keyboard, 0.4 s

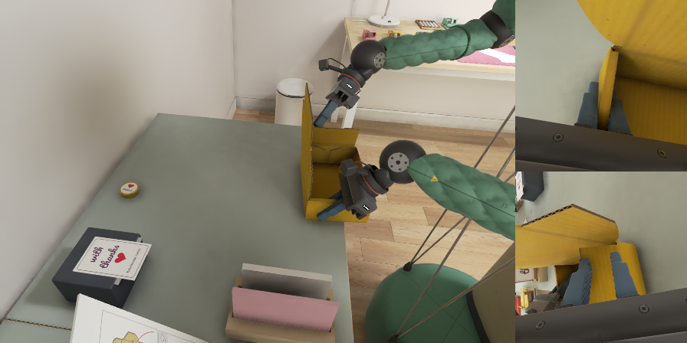R 172 451 723, -58 67 -45, 3 58 81, 25. L 162 553 497, -65 76 2, 5 1 100, 9. Base. Camera 1328, 1 65 76, 100 -2 0

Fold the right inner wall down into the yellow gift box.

R> a1 f16 s12 k3 z34 L> x9
